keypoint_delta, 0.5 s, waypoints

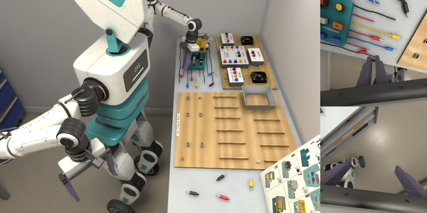R -262 764 446, 0 100 0, -74 0 -68, 128. L 90 902 1261, -20 98 -9, 36 -1 -93, 10. Base. Camera 993, -4 69 72, 100 6 0

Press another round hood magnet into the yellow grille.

R500500500 L522461701518501497509500468 B500500500
